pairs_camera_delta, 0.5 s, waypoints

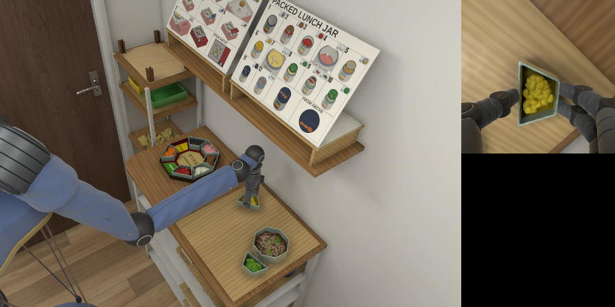R 85 194 1712, -4 72 69, 29 -66 70, 53, tips 0 -38 176, 15 38 177, -15 38 177. Base. Camera 1369, 4 -72 -69

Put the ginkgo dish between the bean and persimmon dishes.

position x=-42 y=-66 z=+0 rotation rx=-0.5 ry=+12.3 rz=+11.7 grip=-15 thumb thumb_x=+0 thumb_y=+20 thumb_z=-5 index index_x=+0 index_y=-17 index_z=-3 middle middle_x=+0 middle_y=-17 middle_z=-3 | base forward=+0 left=+0 turn_left=+0.0
